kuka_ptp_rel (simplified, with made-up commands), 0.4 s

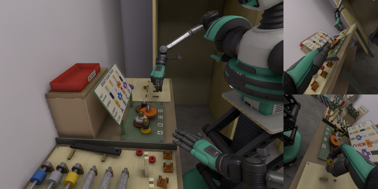R joints 70 115 -90 122 128 -45 -75, 297 -392 87, 0 0 -100, 54 84 0, 18, tips 14 29 124, 24 61 125, 6 64 125, -10 43 56, -22 42 51. L joints -1 78 -32 131 124 -18 -79, 320 109 52, 16 -44 -88, -31 83 -47, 29, tips 55 -104 74, 26 -141 100, 5 -153 102, -18 -145 97, -40 -122 85. Torso joints 237. Base. Camera 575 507 547, -16 -87 -47, -98 20 -3

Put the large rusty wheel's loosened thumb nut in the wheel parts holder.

R: PTP_REL {A1 -16.17, A2 1.34, A3 -2.58, A4 4.86, A5 -7.12, A6 31.60, A7 22.98}
R: GRIP(3.2)
L: PTP_REL {A1 0.04, A2 0.03, A3 0.03, A4 0.02, A5 0.02, A6 -0.02, A7 0.05}
L: GRIP(28.5)
